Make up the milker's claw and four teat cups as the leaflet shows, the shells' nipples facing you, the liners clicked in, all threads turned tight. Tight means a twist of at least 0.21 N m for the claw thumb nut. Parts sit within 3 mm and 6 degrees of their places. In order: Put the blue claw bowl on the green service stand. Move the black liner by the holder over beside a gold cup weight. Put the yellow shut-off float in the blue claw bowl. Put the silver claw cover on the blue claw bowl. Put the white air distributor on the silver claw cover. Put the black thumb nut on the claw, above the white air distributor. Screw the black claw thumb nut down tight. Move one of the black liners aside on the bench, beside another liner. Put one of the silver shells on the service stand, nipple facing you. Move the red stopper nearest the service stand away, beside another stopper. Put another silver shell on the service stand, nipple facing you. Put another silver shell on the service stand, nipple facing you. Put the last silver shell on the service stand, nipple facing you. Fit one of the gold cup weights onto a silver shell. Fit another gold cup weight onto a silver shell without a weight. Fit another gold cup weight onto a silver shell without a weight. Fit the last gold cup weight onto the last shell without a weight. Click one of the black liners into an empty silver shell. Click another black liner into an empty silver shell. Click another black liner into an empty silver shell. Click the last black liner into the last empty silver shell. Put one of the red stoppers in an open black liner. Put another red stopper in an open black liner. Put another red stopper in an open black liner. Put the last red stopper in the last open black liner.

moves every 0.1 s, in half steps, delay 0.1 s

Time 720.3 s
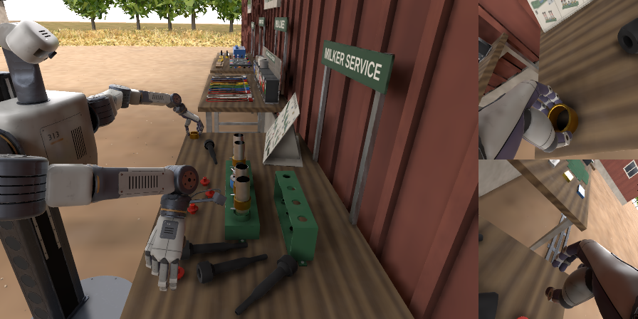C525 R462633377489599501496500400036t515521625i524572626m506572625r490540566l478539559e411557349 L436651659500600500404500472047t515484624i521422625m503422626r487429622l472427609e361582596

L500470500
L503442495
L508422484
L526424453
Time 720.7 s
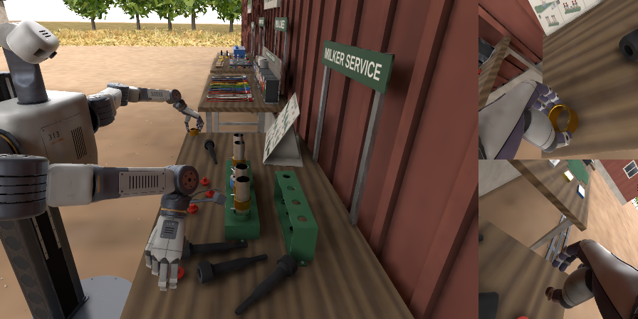C525 R462633377489599500496500400036t515521625i524572626m506572625r490540566l478539559e411557349 L437643659500600500404500472047t515484624i521422625m503422626r487429622l472427609e359580596

L541442422
L552456403
L555460400
L555462402
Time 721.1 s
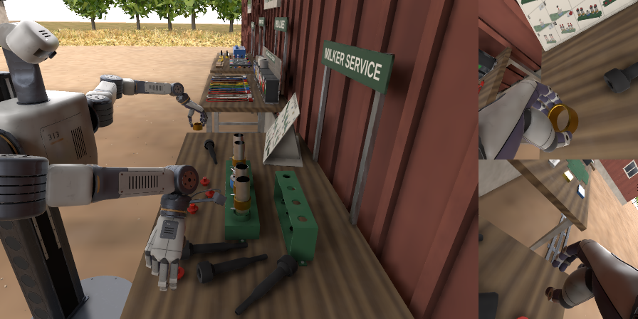C525 R462633377489599500496500400036t515521625i524572626m506572625r490540566l478539559e411557349 L445631643500600501404500472047t515484624i521422625m503422626r487429622l472427609e354571595

L552460403t500472493m502511497
L552460403
L553458401
L555460400e523486502
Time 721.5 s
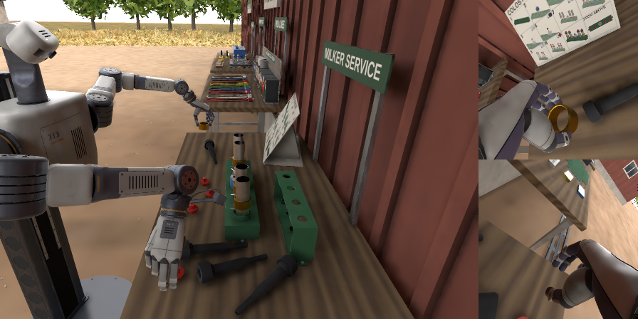C525 R462633377489599500496500400036t515521625i524572626m506572625r490540566l478539559e411557349 L456624623500600501404500472047t514484624i521422625m504421626r487429622l472427609e355564594

L553460401e527496504
L555460402
L555460402
L555460402
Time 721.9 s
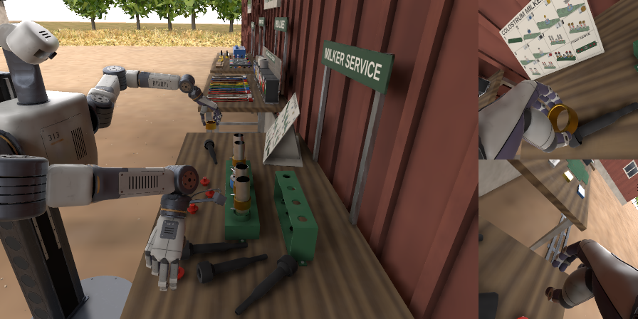C525 R462633377489599500496500400036t515521625i524572626m506572625r490540566l478539559e411557349 L467615603500600501404500472047t513484624i521422625m504421626r487429622l472427609e360562595

L553460401
L553460401
L553460401t503472493m500512497
L552460403
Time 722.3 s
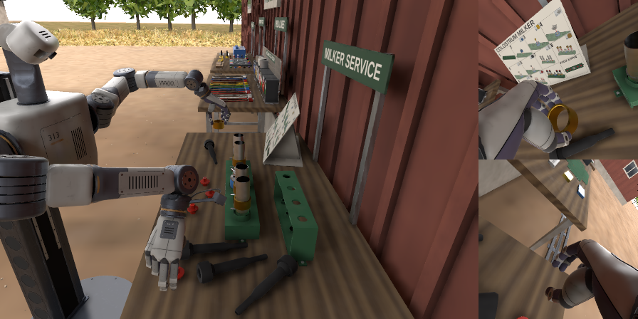C525 R462633377489599500496500400036t515521625i524572626m506572625r490540566l478539559e411557349 L478608583500600501404500472047t513484624i521422625m504421626r487429622l472427609e372564596

L555460402
L555460402
L555460402
L553458401e619544463
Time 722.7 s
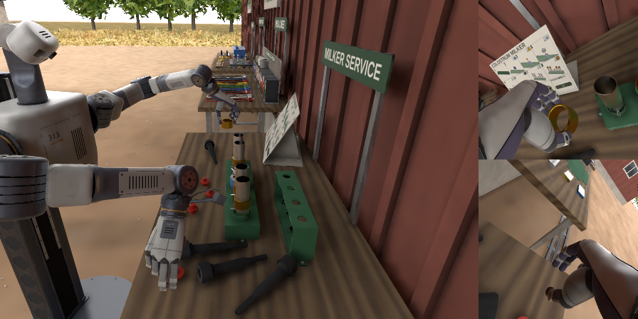C525 R462633377489599500496500400036t515521625i524572626m506572625r490540566l478539559e411557349 L489600564500600500404500472047t514484624i521422625m504421626r487429622l472427609e391572594

L551462405e611530457
L542484418e586522458
L533506438
L518524466
